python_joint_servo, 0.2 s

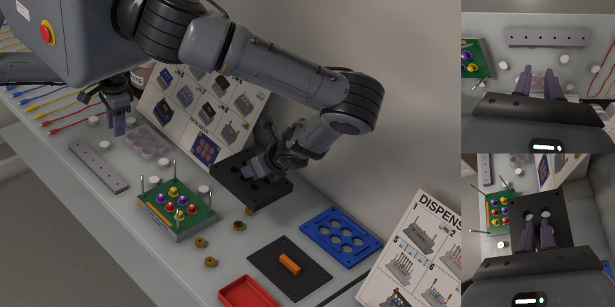R joints 65 45 -126 95 -8 9 -137, 357 -126 152, 1 66 -75, 100 -1 0, 16. L joints -38 3 -6 118 8 -80 -11, 200 228 132, 0 0 -100, 17 99 0, 29. Torso joints 728. Base. Camera -608 -1149 1381, 51 58 -64, 77 -63 4
right.servo_j([1.137, 0.778, -2.200, 1.654, -0.143, 0.154, -2.392])
right.gripper.move(0.016)
left.servo_j([-0.672, 0.050, -0.104, 2.065, 0.132, -1.394, -0.186])
left.gripper.move(0.029)
torso.move(0.728)
base.move(0.000, 0.000, 0.000)

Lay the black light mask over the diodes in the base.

right.servo_j([1.101, 0.771, -2.201, 1.740, -0.123, 0.055, -2.401])
right.gripper.move(0.000)
left.servo_j([-0.676, 0.022, -0.057, 2.063, 0.107, -1.389, -0.217])
